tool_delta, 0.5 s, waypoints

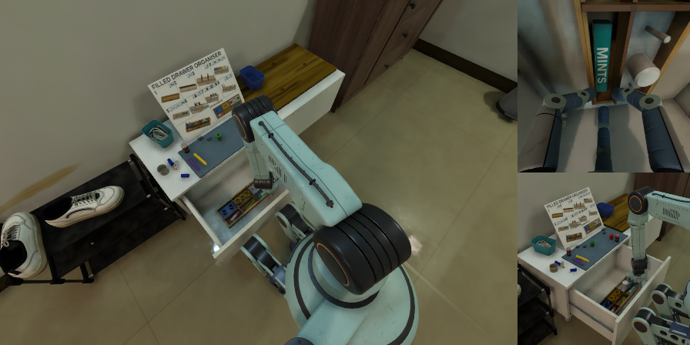R 66 989 442, 18 93 33, -21 -29 93, 26, tips 0 -22 146, 18 11 146, -17 10 146. Base. Camera 1048, 0 89 46, 100 0 0

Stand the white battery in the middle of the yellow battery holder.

R465545358517508562501t500501500i500500500m498501500 B500500500
